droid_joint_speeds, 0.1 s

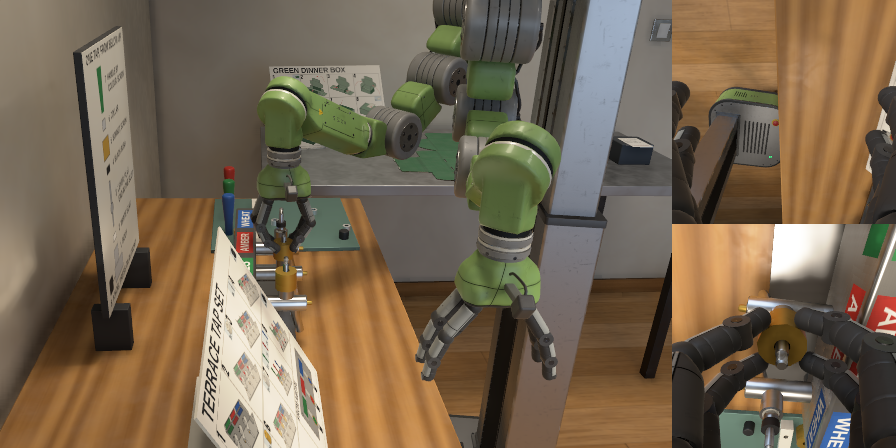R joints -49 29 16 70 116 153 147, 418 197 147, 0 0 -100, 95 32 0, 16, tips 19 -16 146, 18 15 146, -18 19 145, -18 -20 146. L joints 85 -21 84 53 115 154 -143, 115 597 188, 0 0 -100, 99 13 0, 126, tips 18 74 147, 18 -74 147, -18 -74 147, -18 74 147. Torso joints 760. Base. Camera 278 1280 648, 4 -92 -39, -100 -6 4

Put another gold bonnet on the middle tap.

[-0.02, -0.18, 0.34, -0.20, 0.07, -0.09, -1.83, 0.76, -0.004, -0.020, 0.002, 0.000, 0.023, 0.010, 0.000, -0.002, 0.009, 0.000, -0.019, 0.011, 0.00, 0.02, -0.01, -0.01, 0.00, 0.00, 0.00, 0.00, 0.000, 0.000, 0.000, 0.000, 0.000, 0.000, 0.000, 0.000, 0.000, 0.000, 0.000, 0.000, 0.000, 0.000, 0.000, 0.00]
